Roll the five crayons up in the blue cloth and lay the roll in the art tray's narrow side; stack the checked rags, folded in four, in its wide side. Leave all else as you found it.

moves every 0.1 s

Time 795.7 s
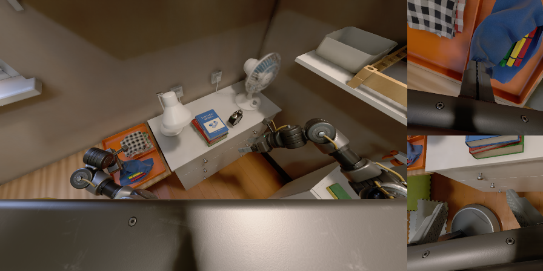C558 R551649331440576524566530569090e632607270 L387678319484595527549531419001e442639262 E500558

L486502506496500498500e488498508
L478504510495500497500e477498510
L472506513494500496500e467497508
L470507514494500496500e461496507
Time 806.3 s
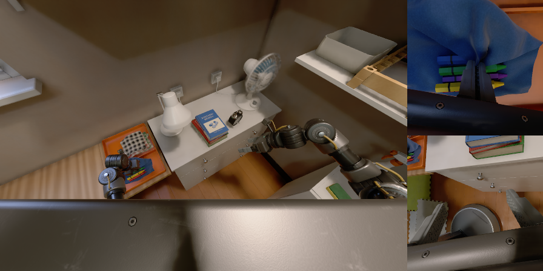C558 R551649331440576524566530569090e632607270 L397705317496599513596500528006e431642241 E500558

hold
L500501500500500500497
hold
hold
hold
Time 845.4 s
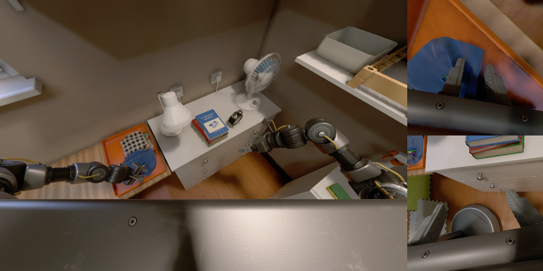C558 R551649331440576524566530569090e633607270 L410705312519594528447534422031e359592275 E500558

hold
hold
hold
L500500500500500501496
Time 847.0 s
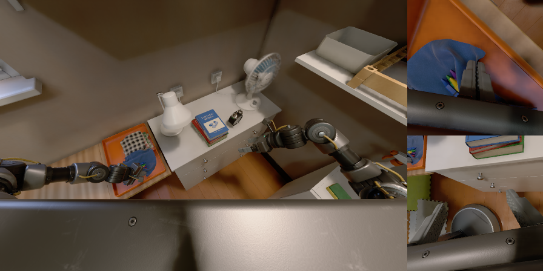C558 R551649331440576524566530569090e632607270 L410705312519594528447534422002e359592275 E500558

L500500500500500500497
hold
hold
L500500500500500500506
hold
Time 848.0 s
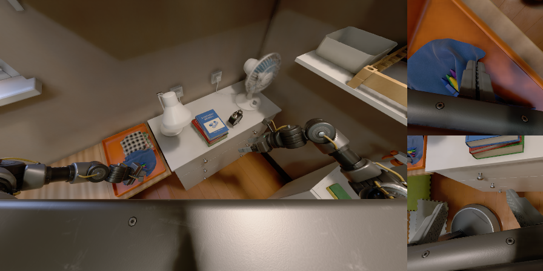C558 R551649331440576524566530569090e633607270 L410705312519594528449533421002e359591275 E500558

L501487503494490499500
L502484504493489499500
L502484505492489499500
L502486505492488499500
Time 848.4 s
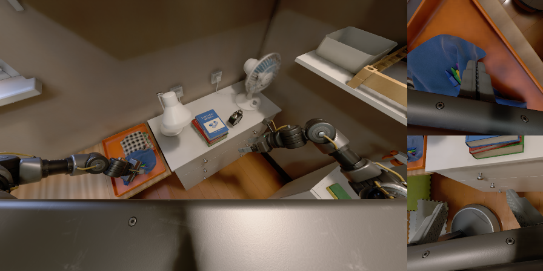C558 R551649331440576524566530569090e632607270 L411699314517596522462527412002e358588277 E500558

L502490507492487499500
L501493508492486500500
L500495509492485500500
L500495510493484500500
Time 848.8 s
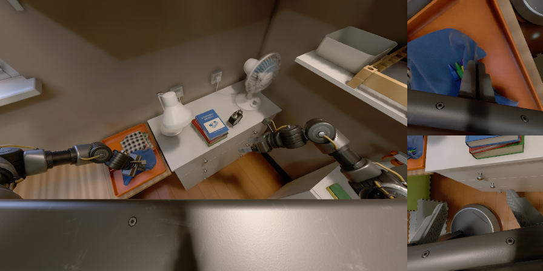C558 R551649331440576524566530569090e632607270 L411696317514598513483515403002e360587281 E500558

L501496511493484500500
L501496512492484501500
L500496513492484501500
L499497513492484500500
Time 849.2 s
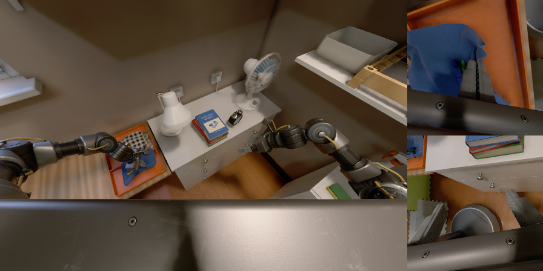C558 R551649331440576524566530569090e633607270 L412694321511599506503506400002e364588287 E500558

L499498513493484500500
L499499512493484500500
L499501511492485500500
L498503511491485500500e514502516
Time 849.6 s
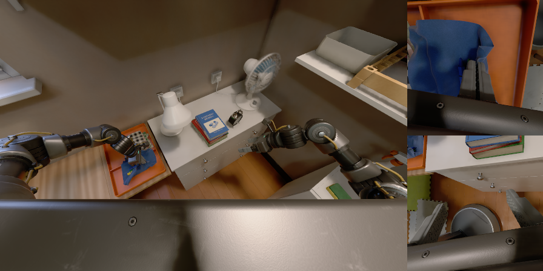C558 R551649331440576524566530569090e633607270 L411694327511599497527494404002e368589292 E500558

L498507513490485499500e517503517
L497509514490485499500
L497511513490485499500
L497511512491485499500
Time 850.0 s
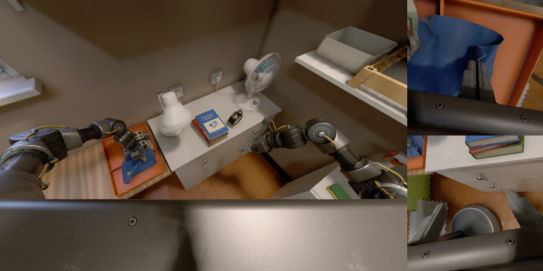C558 R551649331440576524566530569090e632607270 L410698332515598485547480414002e376591299 E500558

L497511511492486499500
L498509509492488499500
L499506507493489499500
L500504505494491499500
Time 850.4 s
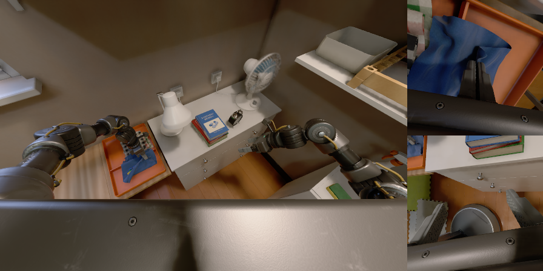C558 R551649331440576524566530569090e632607270 L409701336520596478560470426002e386595305 E500558

L500502502497494500500
L500501500499498500500
hold
hold
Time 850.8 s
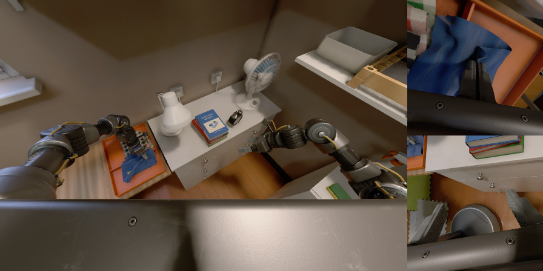C558 R551649331440576524566530569090e632607270 L409702336521595477563469429002e388596306 E500558

hold
hold
hold
L500501500500500500510
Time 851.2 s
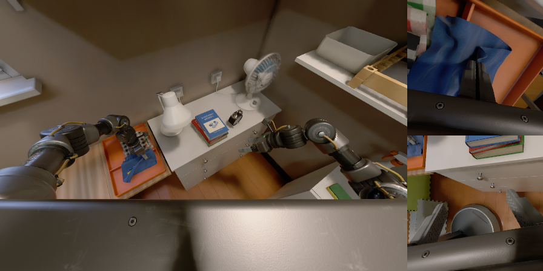C558 R551649331440576523566530569090e632607270 L409702336521595477563469428002e388596306 E500558

L500502500500500500515
hold
hold
L499495500501500501500
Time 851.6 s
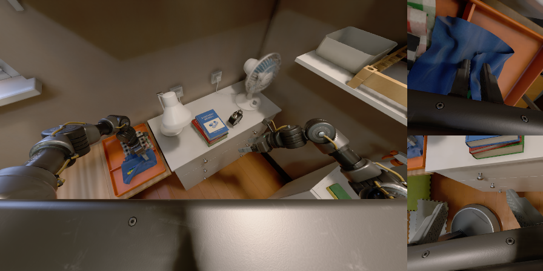C558 R551649331440576523566530569090e632607270 L409702336520595477563469428017e389596306 E500558

L498488500502499502505
L496481500504499504500
L495480498504498504500
L494483493505497505500
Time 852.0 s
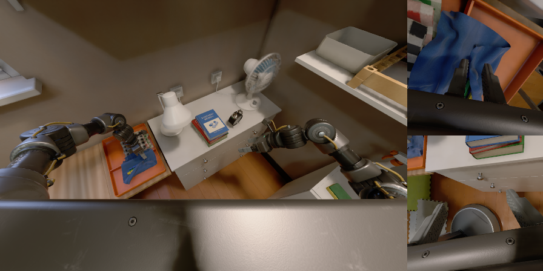C558 R551649331440576524566530569090e633607270 L408695336516597482566476428022e381592303 E500558

L492487487506496507505
L491489478508495508500
L490490472509494508503
L490492468508494508500
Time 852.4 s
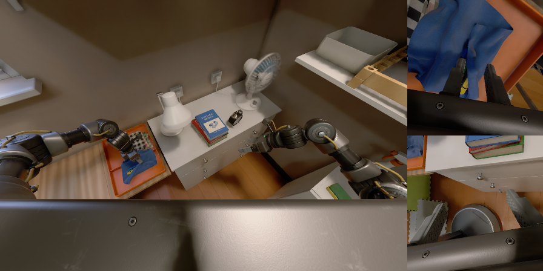C558 R551649331440576523566530569090e632607270 L404691328507599492572490431030e369589292 E500558

L492495470508494508500e479493476
L494499471508495508500
L495501473507495508500
L496503473506495509500
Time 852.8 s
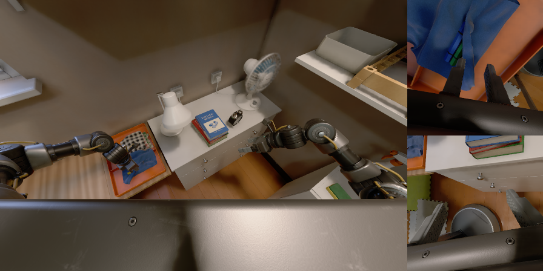C558 R551649331440576524566530569090e632607270 L402690316495600504577506437030e362588284 E500558

L496504473506495509500
L496504475507496508500
L496504477506496508503
L497503483505496507500
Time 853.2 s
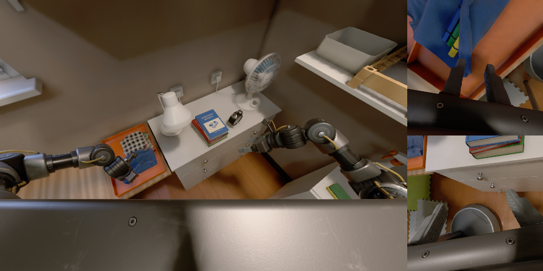C558 R551649331440576524566530569090e632607270 L400692306483598512579521443030e360591279 E500558

L498503489504497506500
L499502495
L500501498501499501500
hold
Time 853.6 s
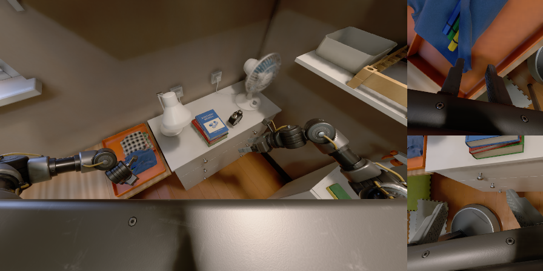C558 R551649331440576523566530569090e632607270 L399692303477596515580527447033e361593278 E500558

hold
hold
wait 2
L498503502503499505500
L497508503506497510500
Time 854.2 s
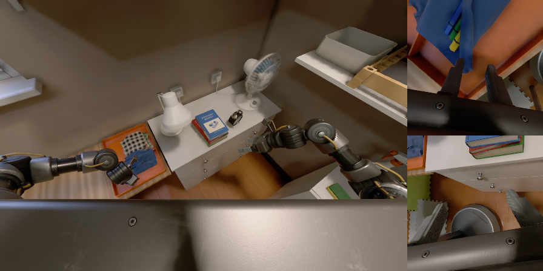C558 R551649331440576524566530569090e632607270 L399693303475595516580530447033e362593278 E500558

L496512504508496512500
L495513505508497512500
L494513505506498510500e517517507
L493513504504498508500e513512507
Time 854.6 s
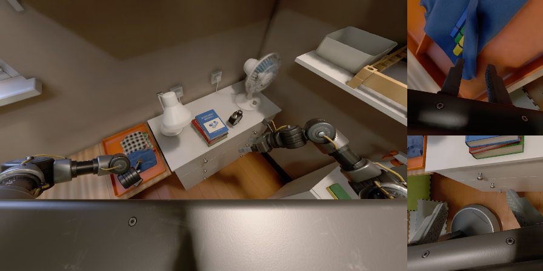C558 R551649331440576524566530569090e632607270 L397698305459588525575548455033e369601281 E500558

L491511505503499506500
L491510505503499505500
L493508504503499504500
L495506502502499503500
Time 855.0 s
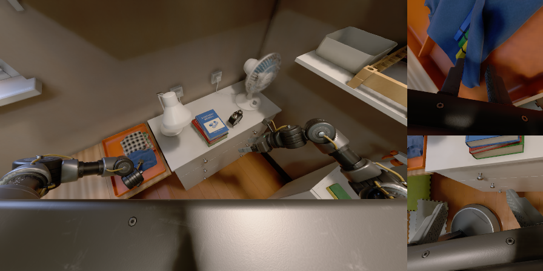C558 R551649331440576524566530569090e633607270 L394702307452584527572555458033e372604282 E500558

L497503501
hold
hold
L499500500500500500496
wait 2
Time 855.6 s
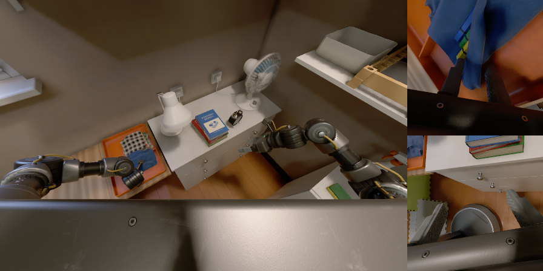C558 R551649331440576524566530569090e632607270 L393703307452583528572556459029e373604283 E500558

L500499500500500500496
hold
L500500500500500500497
hold
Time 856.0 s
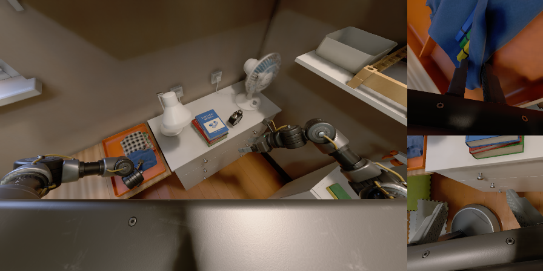C558 R551649331440576524566530569090e632607270 L393703307451583528572556459022e373604282 E500558

hold
hold
L501500499500500500496
hold
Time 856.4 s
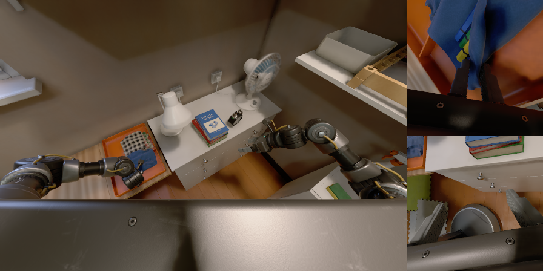C558 R551649331440576524566530569090e632607270 L393703307451583528572556459018e373604282 E500558

L500500500500500500497
hold
hold
hold
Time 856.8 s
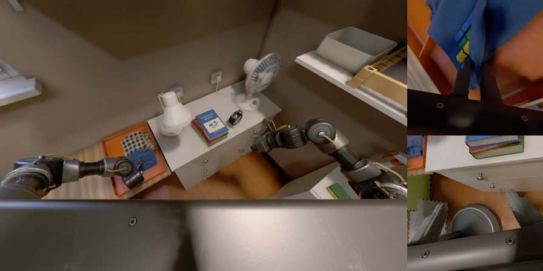C558 R551649331440576524566530569090e632607270 L393703307452583528572556459015e373604282 E500558

L500500500500500500496
hold
hold
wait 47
L500500499500500500497
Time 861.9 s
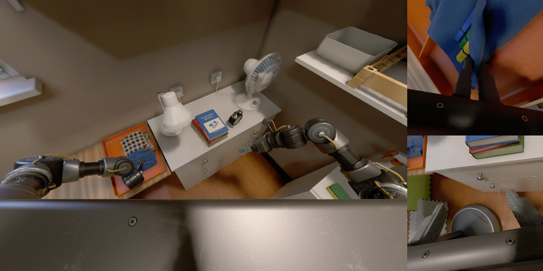C558 R551649331440576524566530569090e632607270 L393703308452583528572556459011e373604282 E500558

hold
hold
L500499500500500500497
hold
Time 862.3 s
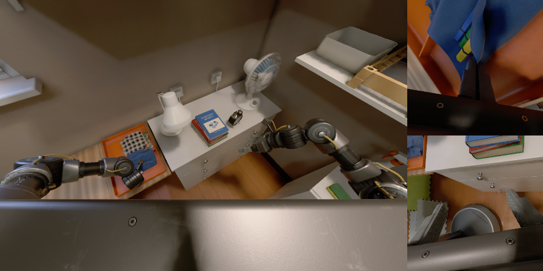C558 R551649331440576524566530569090e632607270 L393703307452583528572556459002e373604282 E500558

L500500500500500500506
hold
L500500500500500500497
L500500500500500500497
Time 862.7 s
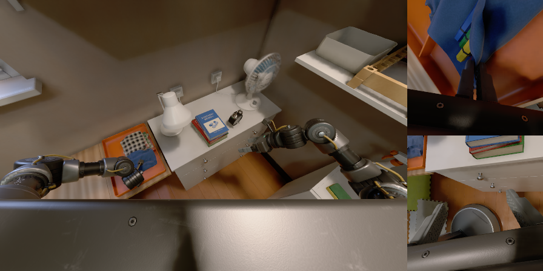C558 R551649331440576524566530569090e632607270 L393703307452583528572556459006e373604282 E500558

hold
L500500500
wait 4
L500497500499502498500
L499495500498503497500
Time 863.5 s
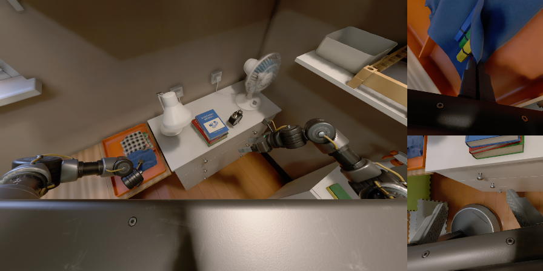C558 R551649331440576524566530569090e632607270 L393702307453584528572554457002e372603282 E500558

L498491501497504496500
L498489501496505495500
L497489502495505494500
L497491502495505494500
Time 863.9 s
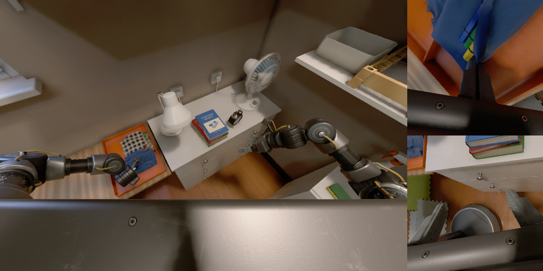C558 R551649331440576524566530569090e632607270 L392698308461589525573546449002e367597283 E500558

L497493502494506493500
L497495503493506492500
L496497504493506491500
L495498504493506491500
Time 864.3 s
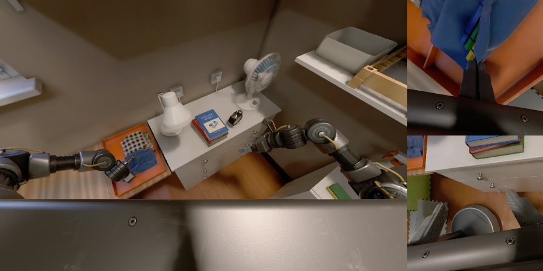C558 R551649331440576524566530569090e632607270 L391697309471594520572535441002e361589281 E500558

L494498505492506491500
L494497506492506490500
L494498506492507490500
L494498506492507490500
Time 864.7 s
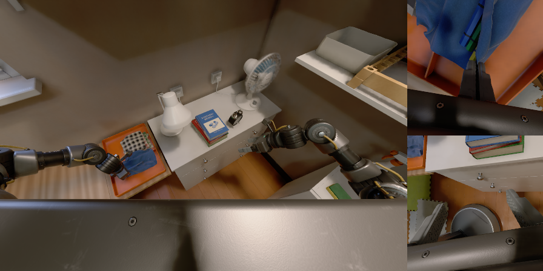C558 R551649331440576524566530569090e632607270 L388696311487599511570516430002e358584280 E500558

L495499506492506491500
L495499506492506491500
L495501506492507492500e503495510
L495502506491508493500
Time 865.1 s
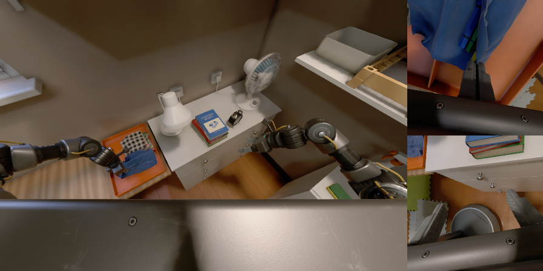C558 R551649331440576524566530569090e633607270 L386696314499600501565502424002e357581282 E500558

L494505507491508494500
L494507506491508494500
L494508506491508494500
L495507507491508493500
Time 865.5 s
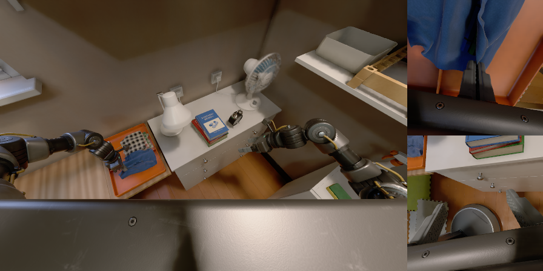C558 R551649331440576524566530569090e633607270 L384699317508599486553484417002e362583288 E500558

L495507506491508494500
L496507505492507495500
L497505503493506495500
L498503502495505496500
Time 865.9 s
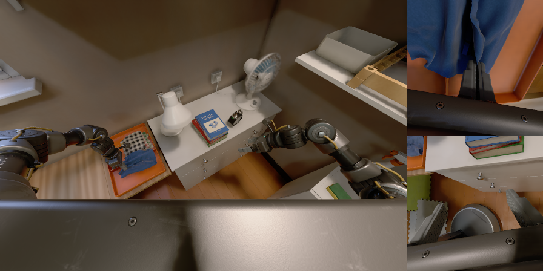C558 R551649331440576524566530569090e632607270 L382701318514596475544471415002e369586295 E500558

L499501501497503498500
hold
hold
hold
hold
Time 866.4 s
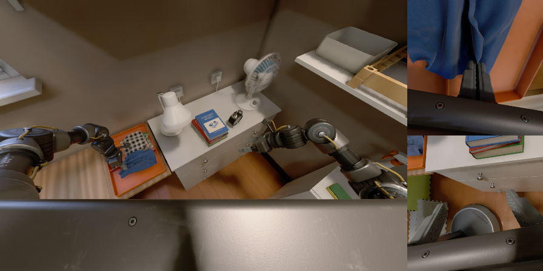C558 R551649331440576524566530569090e632607270 L382701319515595473542469415002e372587298 E500558

hold
L500502499
L501503498500500500507
hold
hold
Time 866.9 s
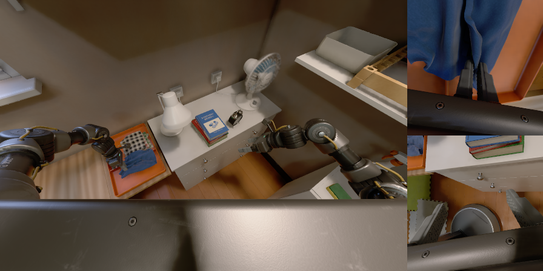C558 R551649331440576524566530569090e632607270 L382702318515595473542469415008e372588297 E500558

hold
L500500500500500500509
hold
L500499500500500500503
